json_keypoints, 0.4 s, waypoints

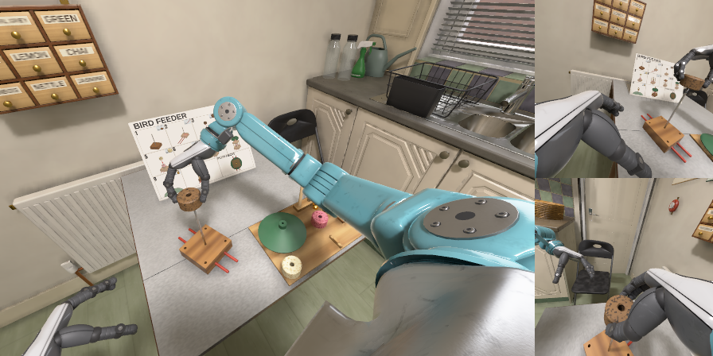R 526 -186 991, -34 35 -87, 70 71 2, 48, tips 15 13 124, 21 77 125, 4 77 126. L 454 32 895, 0 -82 -57, -100 0 0, 96, tips 15 12 123, 21 -106 124, 4 -106 125. Base. Head -45 41. Camera 130 -60 1368, 54 -54 -65, -70 -71 0
{"right": {"points": [566.7, -228.7, 1095.7, 502.3, -210.5, 990.3, 550.5, -161.9, 991.5], "thumb": [15.2, 13.5, 124.3], "index": [20.9, 76.5, 125.3], "middle": [4.2, 77.3, 125.7]}, "left": {"points": [453.2, 130.8, 963.8, 395.6, 32.2, 895.1, 511.6, 32.6, 895.1], "thumb": [15.1, 12.0, 123.1], "index": [21.2, -105.7, 124.2], "middle": [4.1, -106.2, 125.3]}, "base": [0.0, 0.0, 0.000], "head": [-0.782, 0.707]}

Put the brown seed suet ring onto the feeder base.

{"right": {"points": [565.5, -229.9, 971.0, 506.2, -207.6, 865.7, 543.8, -169.6, 866.1], "thumb": [15.2, 27.5, 122.3], "index": [20.4, 68.0, 124.2], "middle": [4.4, 72.1, 124.5]}, "left": {"points": [453.1, 130.6, 964.0, 395.5, 32.0, 895.3, 511.5, 32.4, 895.4]}, "head": [-0.780, 0.708]}
